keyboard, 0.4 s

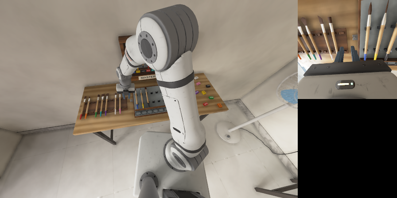R -160 586 408, -12 99 -3, 98 13 16, 22. Base. Camera 655, 0 83 56, 100 0 0

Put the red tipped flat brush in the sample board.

> a96 s17 i1 l2
